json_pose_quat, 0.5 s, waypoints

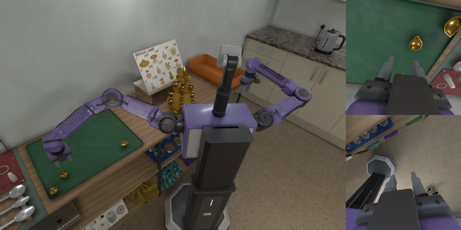R 456 -308 1029, 0 0 -100, 42 -91 0, 42. L 15 805 886, 16 12 -98, -59 81 0, 52. Base. Camera -675 296 1832, 74 -8 -67, -7 -100 4
{"right": {"position": [0.456, -0.308, 1.029], "rotation": [0.002, -0.976, -0.216, 0.002], "gripper": 0.042}, "left": {"position": [0.015, 0.805, 0.886], "rotation": [0.095, -0.307, 0.946, 0.032], "gripper": 0.052}, "base": [0.000, 0.000, 0.000]}

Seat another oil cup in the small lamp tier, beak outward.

{"right": {"position": [0.456, -0.309, 1.029]}, "left": {"position": [-0.031, 0.807, 0.867], "rotation": [0.094, -0.363, 0.926, 0.041]}}
